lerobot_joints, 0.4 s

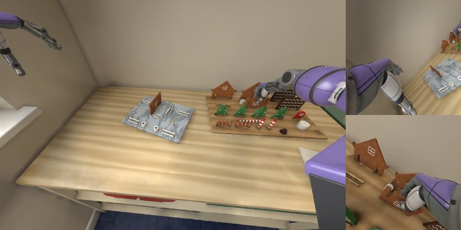R joints 74 79 -64 50 95 -37 -2, 461 -697 70, 0 0 -100, 87 -49 0, 4, tips 15 37 124, 23 55 126, 6 56 125, -10 40 64. L joints 106 33 -39 70 82 -80 -21, 650 151 374, 17 -20 -97, -63 74 -26, 96, tips 15 12 123, 21 -106 124, 4 -106 125, -13 -107 122. Torso joints 429. Base. Camera 160 -35 514, 64 -30 -71, -43 -91 0
{"right_j1.pos": 74.3, "right_j2.pos": 78.6, "right_j3.pos": -63.9, "right_j4.pos": 50.4, "right_j5.pos": 94.8, "right_j6.pos": -36.6, "right_j7.pos": -1.7, "right_grip.pos": 4, "right_thumb_x.pos": 15.0, "right_thumb_y.pos": 37.2, "right_thumb_z.pos": 124.5, "right_index_x.pos": 23.5, "right_index_y.pos": 55.5, "right_index_z.pos": 125.5, "right_middle_x.pos": 6.0, "right_middle_y.pos": 55.9, "right_middle_z.pos": 125.2, "right_ring_x.pos": -9.9, "right_ring_y.pos": 40.0, "right_ring_z.pos": 64.1, "left_j1.pos": 106.3, "left_j2.pos": 32.7, "left_j3.pos": -38.9, "left_j4.pos": 69.9, "left_j5.pos": 82.2, "left_j6.pos": -79.8, "left_j7.pos": -20.8, "left_grip.pos": 100, "left_thumb_x.pos": 15.1, "left_thumb_y.pos": 12.0, "left_thumb_z.pos": 123.1, "left_index_x.pos": 21.1, "left_index_y.pos": -105.7, "left_index_z.pos": 124.2, "left_middle_x.pos": 4.0, "left_middle_y.pos": -106.2, "left_middle_z.pos": 125.3, "left_ring_x.pos": -12.5, "left_ring_y.pos": -106.8, "left_ring_z.pos": 121.6, "t1.pos": 429.5, "forward.pos": 0.0, "left.pos": 0.0, "turn_left.pos": 0.0}

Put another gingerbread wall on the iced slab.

{"right_j1.pos": 76.8, "right_j2.pos": 82.4, "right_j3.pos": -62.4, "right_j4.pos": 59.1, "right_j5.pos": 91.5, "right_j6.pos": -40.7, "right_j7.pos": 1.1, "right_grip.pos": 0, "right_thumb_x.pos": 16.2, "right_thumb_y.pos": 50.6, "right_thumb_z.pos": 119.1, "right_index_x.pos": 22.1, "right_index_y.pos": 48.2, "right_index_z.pos": 122.8, "right_middle_x.pos": 5.6, "right_middle_y.pos": 49.9, "right_middle_z.pos": 122.4, "right_ring_x.pos": -9.9, "right_ring_y.pos": 40.0, "right_ring_z.pos": 59.5, "left_j1.pos": 106.2, "left_j2.pos": 32.7, "left_j3.pos": -38.9, "left_j4.pos": 69.8, "left_j5.pos": 82.2, "left_j6.pos": -79.7, "left_j7.pos": -20.8, "left_grip.pos": 100, "left_thumb_x.pos": 15.1, "left_thumb_y.pos": 12.0, "left_thumb_z.pos": 123.1, "left_index_x.pos": 21.1, "left_index_y.pos": -105.7, "left_index_z.pos": 124.2, "left_middle_x.pos": 4.0, "left_middle_y.pos": -106.2, "left_middle_z.pos": 125.3, "left_ring_x.pos": -12.5, "left_ring_y.pos": -106.8, "left_ring_z.pos": 121.6, "t1.pos": 429.5, "forward.pos": -0.1, "left.pos": 0.2, "turn_left.pos": 0.0}
